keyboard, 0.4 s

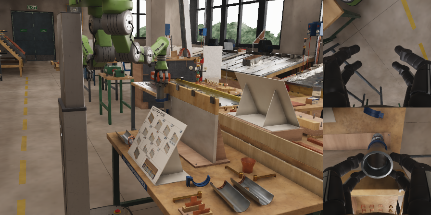R 1 303 1995, 0 100 -1, -38 1 93, 46, tips 19 -31 146, 18 31 146, -18 28 146, -18 -27 146. L -539 302 2171, 0 100 0, -97 0 22, 66, tips 19 41 146, 18 -41 146, -18 -40 147, -18 41 147. Base. Camera 647, 0 22 97, 100 -2 0

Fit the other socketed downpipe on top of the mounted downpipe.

R> f42 x15 L> x1
